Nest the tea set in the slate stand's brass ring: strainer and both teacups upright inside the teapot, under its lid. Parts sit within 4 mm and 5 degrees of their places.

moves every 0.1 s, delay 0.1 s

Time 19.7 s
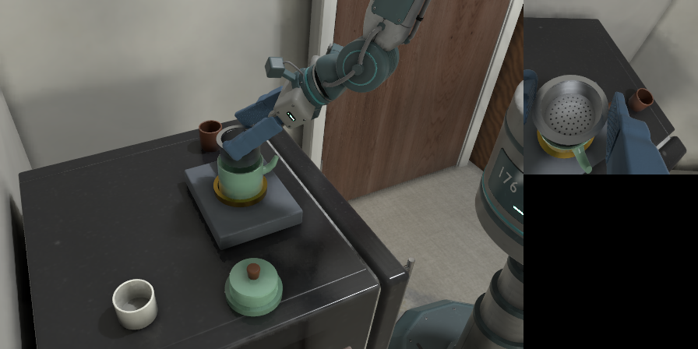C540 R487622430425559530530489595077e574496414

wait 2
R502499500
R501501500
R501503500
R501503499
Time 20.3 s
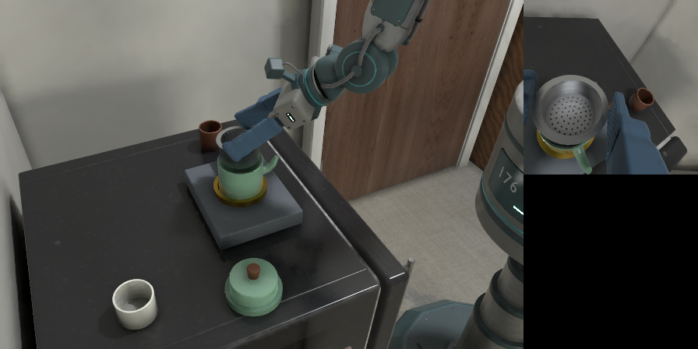C540 R486622430425559530530489595077e574497415

R501502499
R501502500
R501502500
R501503500
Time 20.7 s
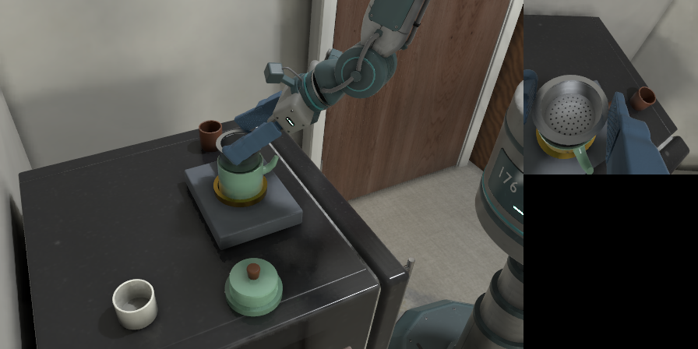C540 R486624430425560530530489595077e572498414

R501503500
R501503500
R501503500
R501504500
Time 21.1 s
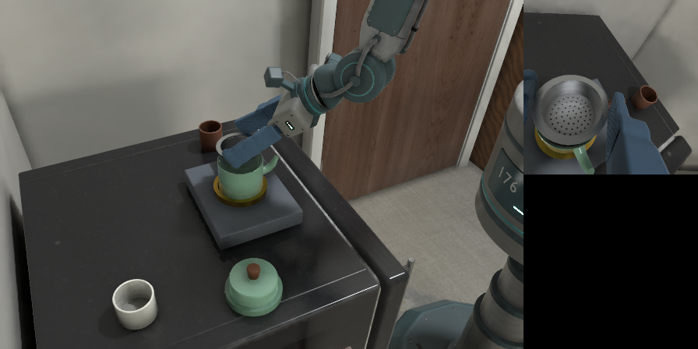C540 R486626430425559530530489595077e571499414

R501504500
R501504500
R501503500
R501503500
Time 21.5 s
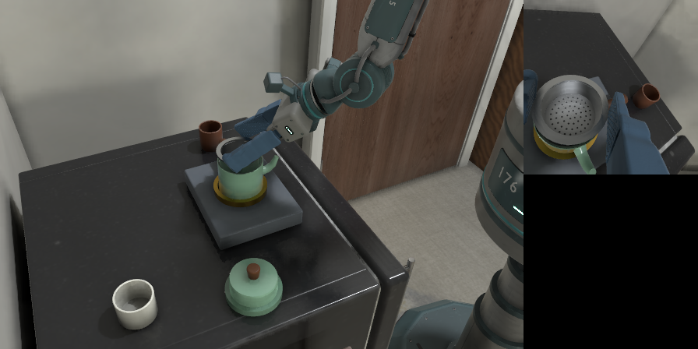C540 R486629430425559530530489595077e569502414

R501504500
R501504500
R501503500
R501502500
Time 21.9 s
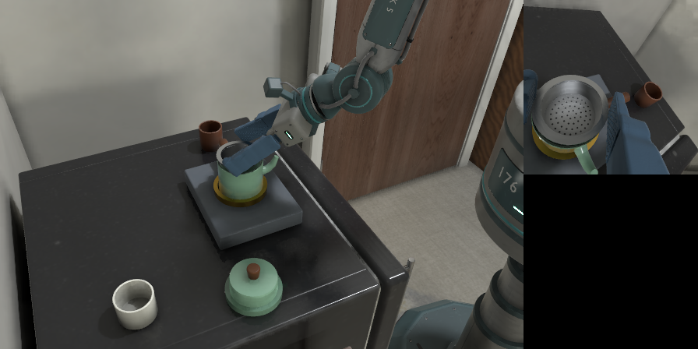C540 R486631430425559530530489595077e568503414

hold
hold
R502499499
hold
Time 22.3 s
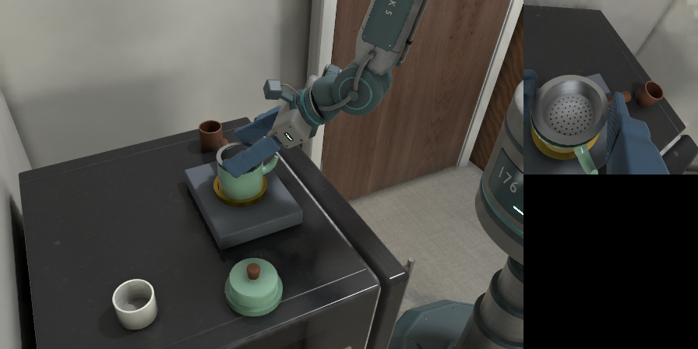C540 R486631430425559530530489595077e567504414

hold
hold
R501499500500500500512
hold
hold
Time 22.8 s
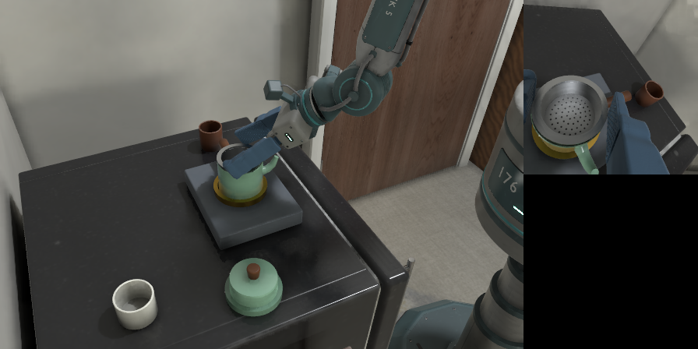C540 R486632430425559530530489595085e567504414

hold
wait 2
R502489501
R501481500
R493479488500498501500
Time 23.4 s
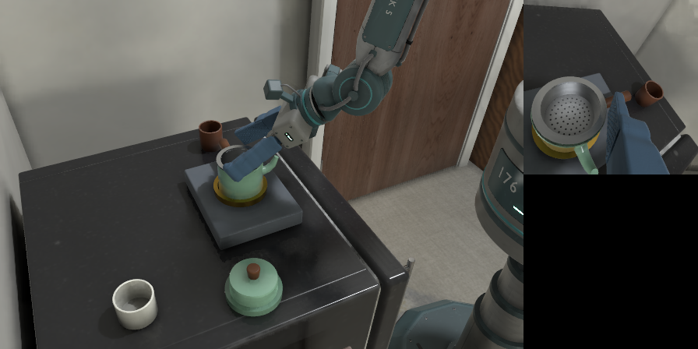C540 R486631430426560530530489595089e568503414

R484485473500496501500
R475495460500494501500
R472504454500492501500
R471508451500491501500
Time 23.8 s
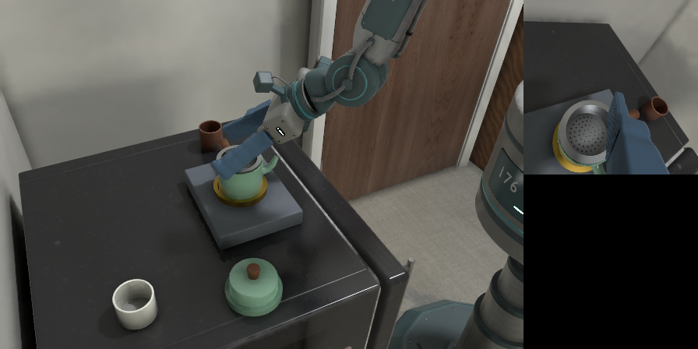C540 R480625421423559526525490596089e570501410

R472508451499491502500
R472509452499491502500
R472509452499491502500
R472509452499491502500
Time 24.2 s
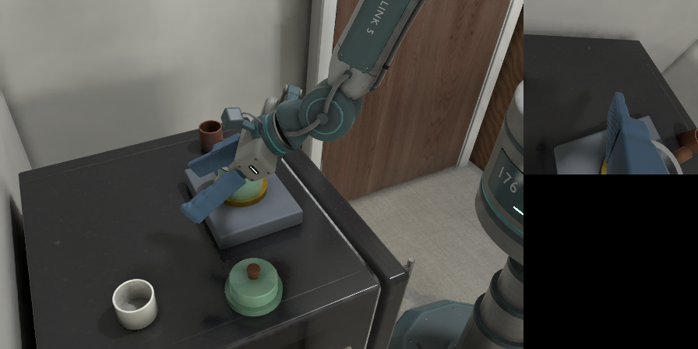C540 R467629400420557516513490599089e565509401

R472509451499491502500
R473510453499492501500
R474510456499492501500
R478510463499493502500
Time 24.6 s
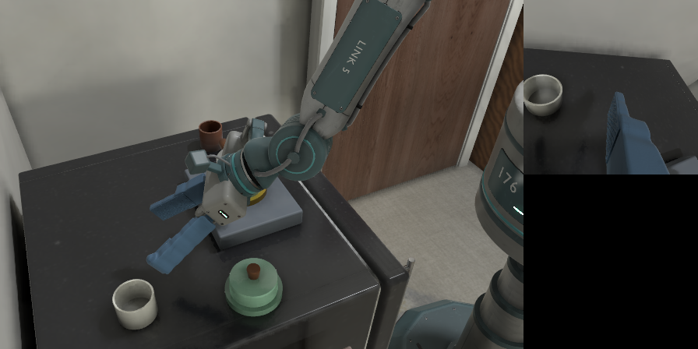C540 R454634380417556507502491600089e560519393

R483510471499494502500
R490511482500496501500
R495510491
R499506497
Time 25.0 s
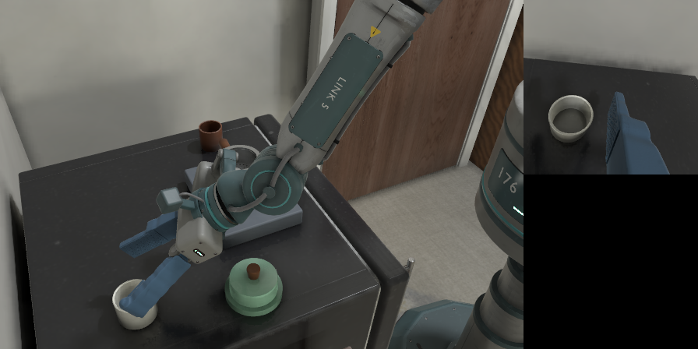C540 R447639367416555500494491599089e557528388

R500501500499499500500
hold
hold
hold
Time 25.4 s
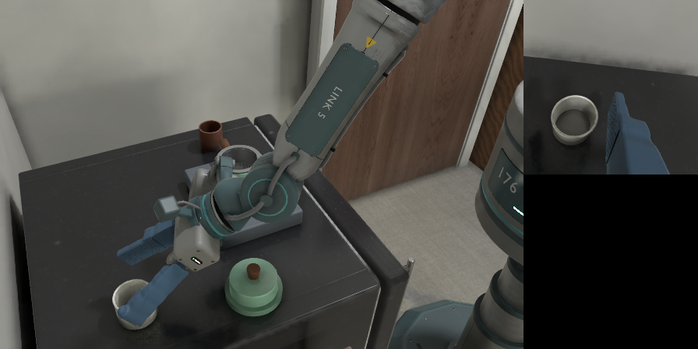C540 R446640366416555499493492599089e556530388

hold
hold
R502499501
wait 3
R500508500500500500487
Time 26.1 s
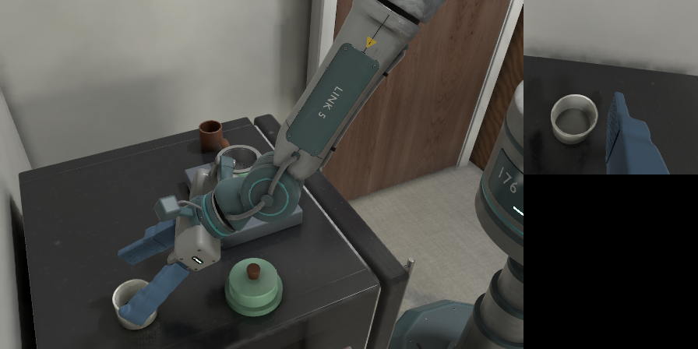C540 R446640366416555499493492599089e556530388

R500517499
R500519498
R501513497500500501500
R502506499
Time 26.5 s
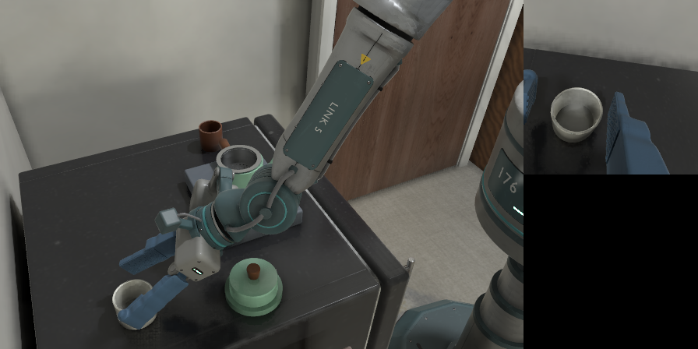C540 R446646366417555499493492599076e555535387

R501501500
hold
hold
R501499501500500500460
R501498501500500500460
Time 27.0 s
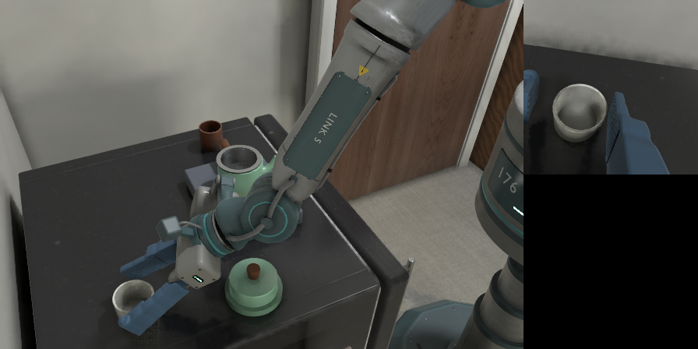C540 R446648365416555499493492599076e554537387

R501498501500500500460
R501498500500500500460
R501499500500500500490
R501499500500500500490
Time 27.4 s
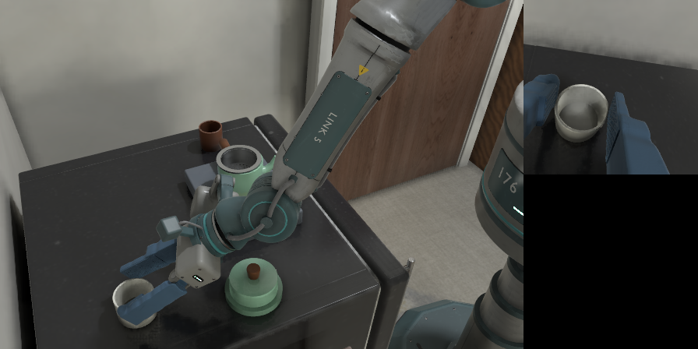C540 R446648365416555499493491599058e554537387

R501497501500500500490
R502490501
R502481503
R507471511500502500500
R514467521500504500500
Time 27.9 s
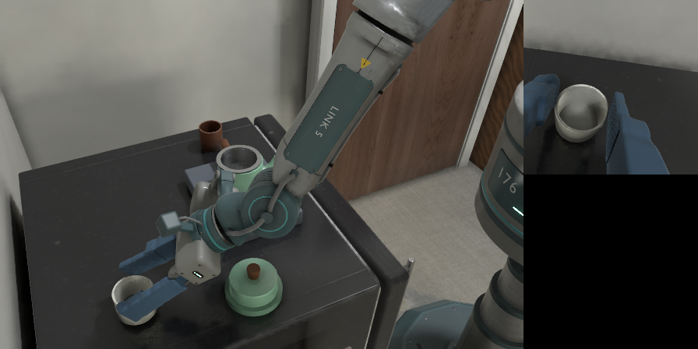C540 R446644366416555499493491599058e556531388

R520468531500506500500
R524473538500507500500
R527477542500508500500
R528479544500508500500
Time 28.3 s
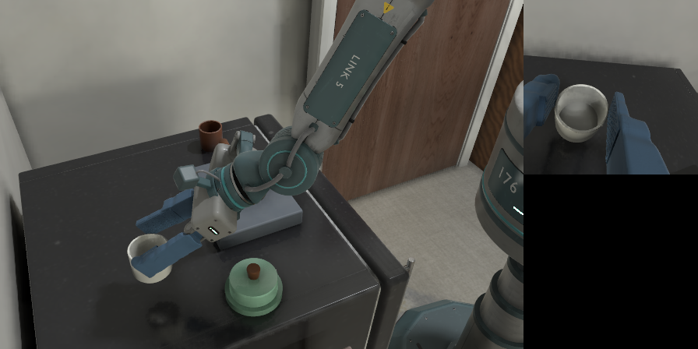C540 R453632377416555505500492600058e560519392

R528480544500508500500
R528480544500508500500
R528480544500508500500
R528480544501508500500
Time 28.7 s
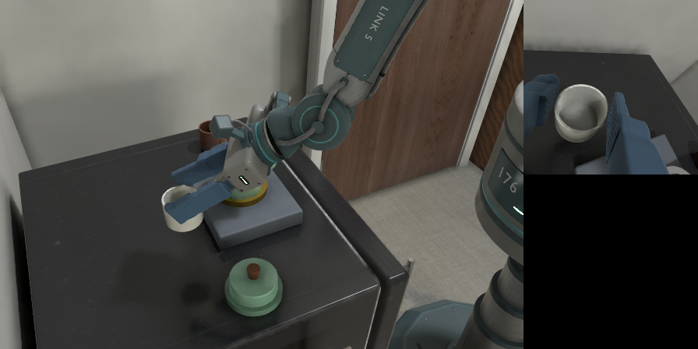C540 R466623397418555514512492599058e568505402

R528480543501508500500
R528481543500508500500
R527483542500508500500
R525488539500508500500
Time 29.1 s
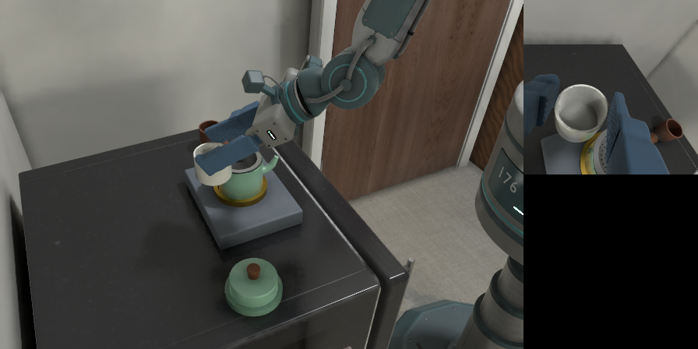C540 R477616413419555522521492597058e574497408

R521499531501506500500
R516509523501504500500
R509514512
R504513504
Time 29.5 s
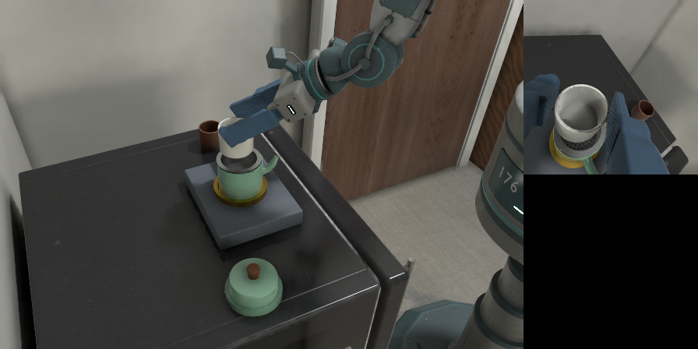C540 R485616427421555529529492595058e577494413

R502507500500501500500
R501501500
hold
hold
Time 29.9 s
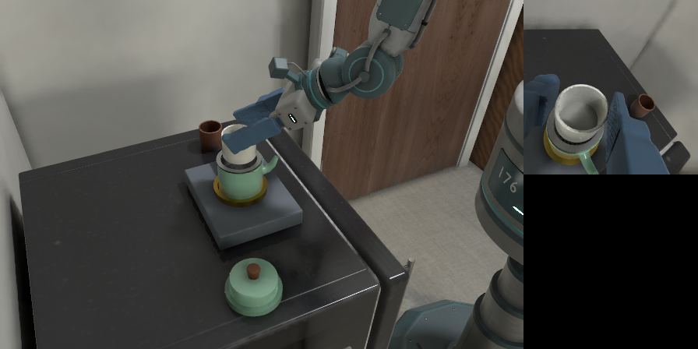C540 R486620428422555530530491595058e574497413

R501500500
R500502499
R500503499
R500503500
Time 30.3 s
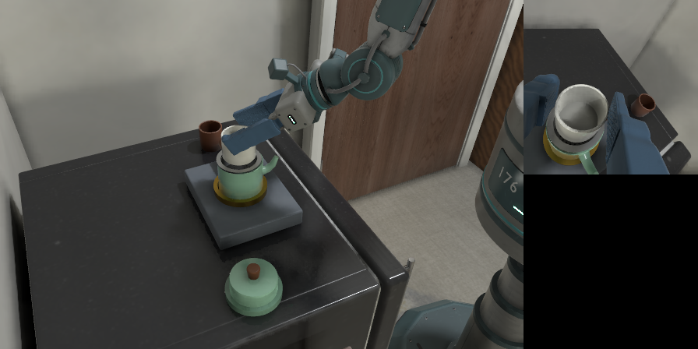C540 R486621428422555530530491595058e573497413

R501502500
R502501500
R502502500
R501503500
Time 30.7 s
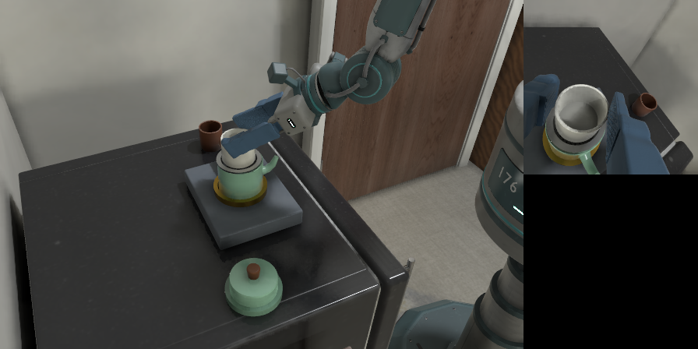C540 R486622428422555530530491595058e572498413

R501504500
R502504500
R502504500
R501504500
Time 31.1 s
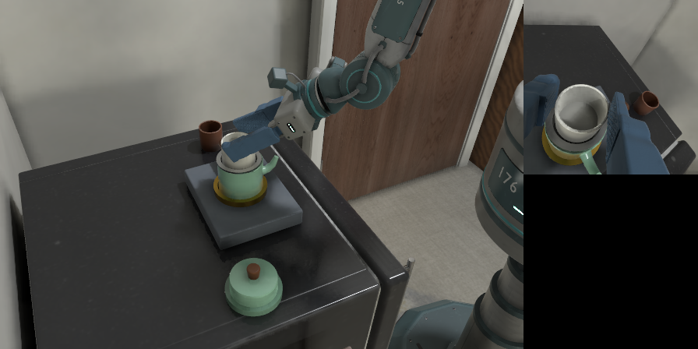C540 R486624428422555530530491595058e571500413

R501504500
R501504500
R502504500
R502504500
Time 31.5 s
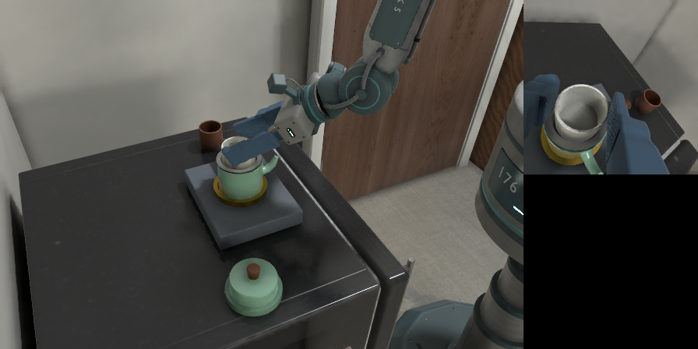C540 R486627428422555530530491595058e569502412

R502504499
R501504499
R501503500
R501502500
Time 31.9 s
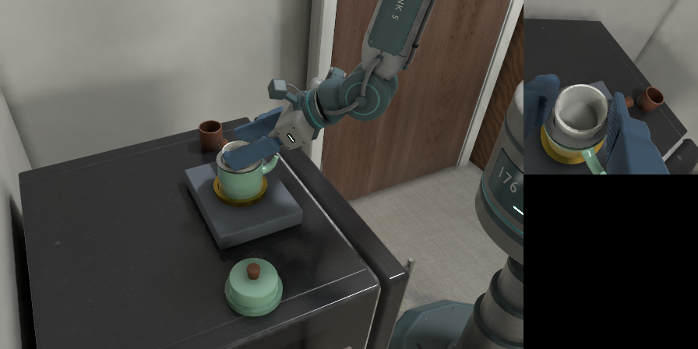C540 R486629428422555530530491595058e568503412

R501501500
hold
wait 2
R501499500500500500511
hold
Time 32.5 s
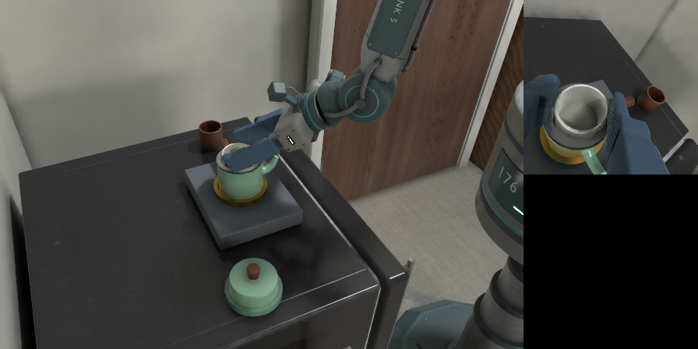C540 R486630428422555530530491595058e567504412

hold
hold
hold
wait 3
R502489501
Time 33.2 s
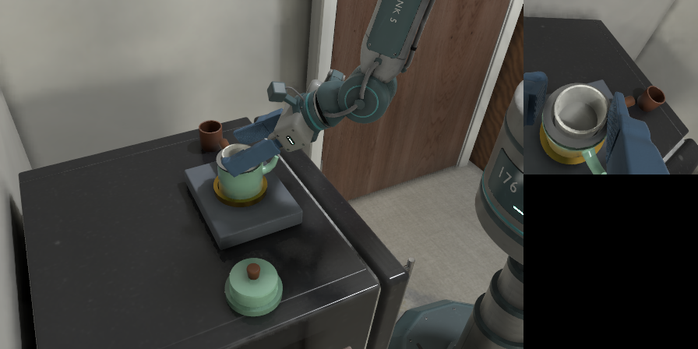C540 R486630428422555530530491595069e567504412

R502480505
R498476515
R492480526500502500500
R486493539500503499500
